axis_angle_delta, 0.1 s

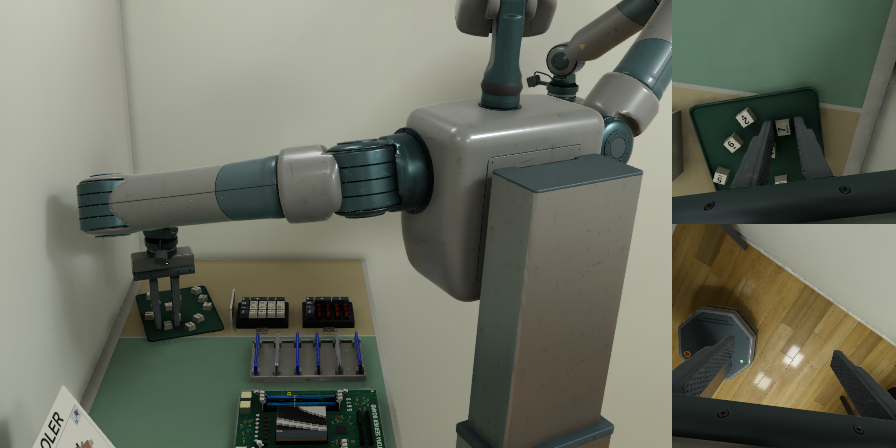R 394 -456 322, 0 0 -100, 0 -100 0, 128. L 607 419 21, 0 0 -100, 14 99 0, 28. Base. Camera -914 805 889, 82 -43 -38, -46 -89 2

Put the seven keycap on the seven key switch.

right position: 0.0 0.0 0.0; rotation: -0.07 -1.00 0.04 0.1
left position: 0.0 0.0 0.0; gripper: 1.5
base: 0.0 0.0 0.0
